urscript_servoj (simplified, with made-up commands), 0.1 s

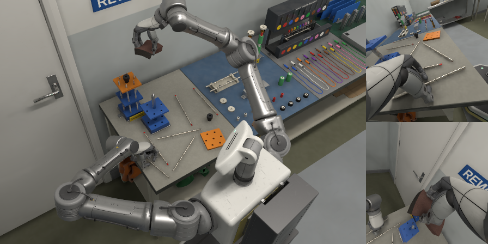R joints 115 46 -53 76 98 -92 39, 646 -41 508, -7 13 -99, 88 47 0, 36, tips 13 20 135, 25 73 136, 7 71 136, -11 74 132. L joints 80 62 -84 121 115 -43 -17, 491 89 4, -29 -4 -96, -12 99 0, 9, tips 17 -33 122, 18 -68 123, 7 -47 80, -11 -43 71. Torso joints 569. Base. Camera -240 538 1362, 47 -42 -78, -65 -76 1
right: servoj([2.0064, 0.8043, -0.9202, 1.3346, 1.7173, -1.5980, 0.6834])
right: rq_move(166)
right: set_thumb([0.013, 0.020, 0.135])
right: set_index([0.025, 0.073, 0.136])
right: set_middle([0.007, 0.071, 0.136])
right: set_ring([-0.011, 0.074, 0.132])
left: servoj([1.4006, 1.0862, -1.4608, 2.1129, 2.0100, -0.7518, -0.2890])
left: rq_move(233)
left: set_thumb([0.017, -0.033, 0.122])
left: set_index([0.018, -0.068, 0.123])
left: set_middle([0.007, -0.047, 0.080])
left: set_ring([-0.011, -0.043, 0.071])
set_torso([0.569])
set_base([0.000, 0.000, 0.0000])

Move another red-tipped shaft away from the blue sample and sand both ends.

right: servoj([2.0063, 0.8046, -0.9201, 1.3355, 1.7174, -1.5979, 0.6839])
right: rq_move(202)
right: set_thumb([0.015, 0.028, 0.135])
right: set_index([0.025, 0.069, 0.135])
right: set_middle([0.007, 0.068, 0.135])
right: set_ring([-0.011, 0.072, 0.131])
left: servoj([1.4119, 1.0923, -1.4576, 2.1202, 2.0105, -0.7497, -0.2669])
left: set_thumb([0.017, -0.032, 0.122])
left: set_index([0.018, -0.069, 0.123])
left: set_middle([0.007, -0.047, 0.079])
set_base([0.000, 0.000, -0.0003])
